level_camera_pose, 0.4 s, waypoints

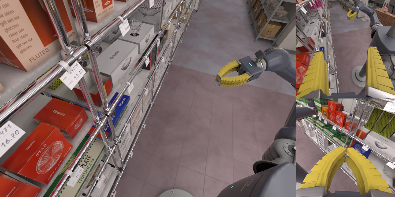R 319 408 453, -92 33 -23, -28 -12 95, 0. L -35 302 -21, 49 40 77, 85 -3 -52, 110. Camera 635, 4 77 64, 100 -5 0
R580602363408533477472488595000 L491575245549540577585497448110

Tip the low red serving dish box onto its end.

R548620363404491473473501596000
